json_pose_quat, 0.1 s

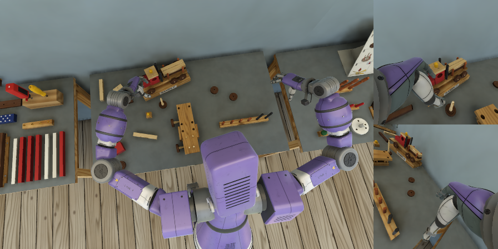R 508 -382 236, 0 0 -100, 88 48 0, 96, tips 15 -12 123, 21 106 124, 4 106 125, -13 107 122. L 629 264 203, 1 -49 -87, -100 -5 1, 41, tips 15 -8 124, 15 -86 125, 6 -43 74, -10 -40 66. Base. Camera 169 129 1181, 24 -3 -97, -15 -99 0
{"right": {"position": [0.508, -0.382, 0.236], "rotation": [0.000, 0.509, 0.861, 0.002], "gripper": 0.096, "thumb": [0.015, -0.012, 0.123], "index": [0.021, 0.106, 0.124], "middle": [0.004, 0.106, 0.125], "ring": [-0.013, 0.107, 0.122]}, "left": {"position": [0.629, 0.264, 0.203], "rotation": [0.178, 0.703, -0.665, 0.178], "gripper": 0.041, "thumb": [0.015, -0.008, 0.124], "index": [0.015, -0.086, 0.125], "middle": [0.006, -0.043, 0.074], "ring": [-0.010, -0.040, 0.066]}, "base": [0.000, 0.000, 0.000]}

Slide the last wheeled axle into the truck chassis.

{"right": {"position": [0.509, -0.382, 0.236]}, "left": {"position": [0.612, 0.256, 0.192], "rotation": [0.246, 0.689, -0.627, 0.267], "gripper": 0.042, "thumb": [0.014, -0.008, 0.124], "middle": [0.007, -0.043, 0.074]}}
